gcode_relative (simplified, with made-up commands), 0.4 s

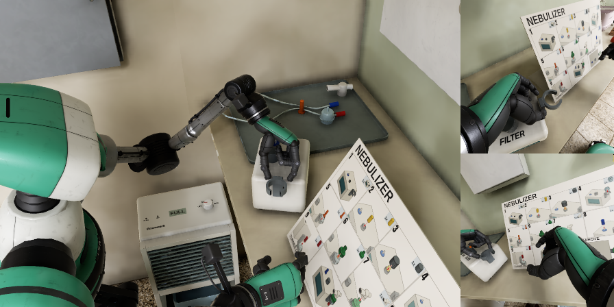R 500 -100 143, 26 81 -52, 96 -19 20, 28, tips 15 17 125, 15 76 125, 6 44 74, -10 40 66, -21 39 60. L 550 143 131, -18 -48 -86, -94 34 0, 21, tips 15 -21 124, 15 -72 125, 6 -43 74, -10 -40 66, -21 -39 59. Base. Camera 363 -643 867, 8 77 -64, 99 -15 -7

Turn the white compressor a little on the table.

T1 G91 G1 X0.0 Y0.0 Z0.0 A0.0 B0.0 C0.0 S28.7
T2 G91 G1 X11.7 Y-3.6 Z0.6 A0.0 B0.0 C0.0 S13.1
